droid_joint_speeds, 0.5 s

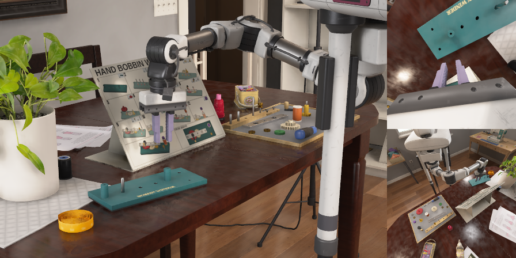R joints -25 108 -89 99 -73 88 -59, 366 498 112, 2 1 -100, -5 100 1, 22. Torso joints 659. Base. Camera -1139 999 583, 90 -35 -27, -37 -93 -1

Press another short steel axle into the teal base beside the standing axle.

[0.68, 0.03, 0.18, 0.44, 0.06, 0.00, -0.01, 0.80, 0.000, 0.000, 0.000, 0.000]
